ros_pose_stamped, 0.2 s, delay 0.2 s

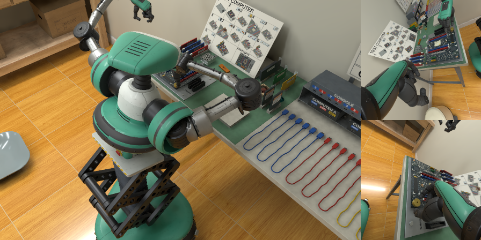R 364 120 901, 1 -1 -100, 44 90 0, 19, tips 15 23 124, 15 71 126, 6 43 73, -10 40 65, -21 39 58. L 457 497 1023, 0 0 -100, -50 87 0, 22, tips 17 -21 106, 17 -72 108, 6 -44 74, -10 -41 66, -21 -39 59. Base. Camera -407 -819 1964, 43 51 -74, 76 -65 -1
right_pose: {position: {x: 0.3638, y: 0.1198, z: 0.9014}, orientation: {x: 0.225, y: 0.974, z: -0.004, w: 0.008}}
right_gripper: {position: 0.0187}
right_thumb: {thumb_x: 0.0148, thumb_y: 0.0232, thumb_z: 0.1241}
right_index: {index_x: 0.0150, index_y: 0.0710, index_z: 0.1257}
right_middle: {middle_x: 0.0063, middle_y: 0.0429, middle_z: 0.0733}
right_ring: {ring_x: -0.0096, ring_y: 0.0403, ring_z: 0.0655}
right_little: {little_x: -0.0215, little_y: 0.0391, little_z: 0.0579}
left_pose: {position: {x: 0.4575, y: 0.4971, z: 1.0233}, orientation: {x: 0.258, y: -0.966, z: 0.000, w: 0.001}}
left_gripper: {position: 0.0220}
left_thumb: {thumb_x: 0.0165, thumb_y: -0.0209, thumb_z: 0.1065}
left_index: {index_x: 0.0170, index_y: -0.0721, index_z: 0.1079}
left_middle: {middle_x: 0.0063, middle_y: -0.0437, middle_z: 0.0739}
left_ring: {ring_x: -0.0096, ring_y: -0.0406, ring_z: 0.0664}
left_little: {little_x: -0.0210, little_y: -0.0395, little_z: 0.0594}
base: {forward: 0.0000, left: 0.0000, turn_left: 0.000}

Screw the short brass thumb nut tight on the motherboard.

right_pose: {position: {x: 0.3671, y: 0.1203, z: 0.9012}, orientation: {x: -0.151, y: 0.989, z: -0.001, w: 0.004}}
right_gripper: {position: 0.0186}
right_thumb: {thumb_x: 0.0150, thumb_y: 0.0229, thumb_z: 0.1242}
right_index: {index_x: 0.0154, index_y: 0.0707, index_z: 0.1256}
right_middle: {middle_x: 0.0062, middle_y: 0.0431, middle_z: 0.0737}
right_ring: {ring_x: -0.0097, ring_y: 0.0403, ring_z: 0.0650}
right_little: {little_x: -0.0214, little_y: 0.0391, little_z: 0.0586}
left_pose: {position: {x: 0.4576, y: 0.4974, z: 1.0229}, orientation: {x: 0.258, y: -0.966, z: 0.000, w: 0.001}}
left_gripper: {position: 0.0221}
left_thumb: {thumb_x: 0.0168, thumb_y: -0.0206, thumb_z: 0.1067}
left_middle: {middle_x: 0.0063, middle_y: -0.0430, middle_z: 0.0738}
left_ring: {ring_x: -0.0096, ring_y: -0.0410, ring_z: 0.0658}
left_little: {little_x: -0.0217, little_y: -0.0395, little_z: 0.0596}
base: {forward: 0.0002, left: 0.0001, turn_left: 0.000}
